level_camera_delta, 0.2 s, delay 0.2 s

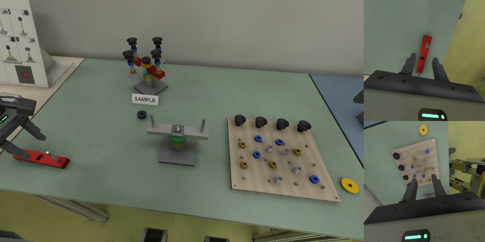R 303 192 183, 1 100 0, -12 0 -99, 37. L -368 356 211, 1 100 0, -20 0 -98, 42. Base. Camera 1249, 0 78 63, 100 0 0

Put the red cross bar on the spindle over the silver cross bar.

R529505494499500500500 L500500500500500500500 B500500500
